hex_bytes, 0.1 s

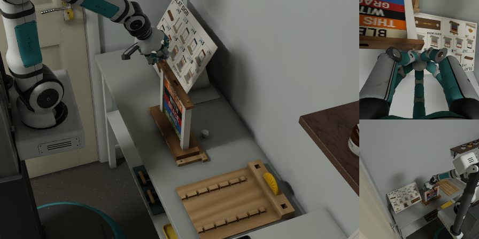R -28 1055 1447, 34 85 40, 23 -49 84, 20, tips 0 -18 146, 17 -5 146, 11 14 146, -11 15 146, -17 -5 146. Base. Camera 1360, 3 69 73, 100 -4 0

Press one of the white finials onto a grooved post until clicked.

7FA7ED8478027FF809F778008008008008008007FD80F80D800800800800800800800800800
